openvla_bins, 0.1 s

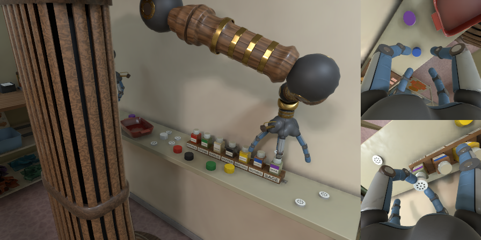R 428 149 1069, 0 92 39, 36 -36 86, 33, tips 0 -26 163, 116 0 177, 0 26 163, -117 0 177. L -446 -151 1638, 0 92 39, 77 25 -59, 75, tips 0 47 179, 47 0 179, 0 -47 179, -47 0 179. Base. Camera 1531, 1 -92 -39

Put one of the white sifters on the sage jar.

128 129 128 128 128 128 23 128 128 128 128 128 128 128 128 128 128 128 128 128 128 128 128 128 128 98 128 128 128 128 128 128 128 128 128 128 128 128 128 128 128
